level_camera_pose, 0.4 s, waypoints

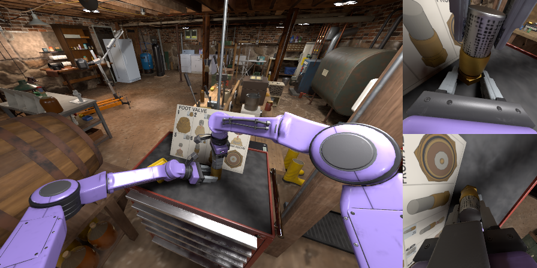R 71 461 432, 0 100 0, 20 0 -98, 44. L 55 545 429, 89 41 22, 24 1 -97, 51. Base. Camera 565, 0 58 82, 100 0 0
R518615358500600500520500402044 L514636357589541522524501403051 B500500500

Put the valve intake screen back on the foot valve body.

R518616358500600500515500401034 L514636357589541522524500403041
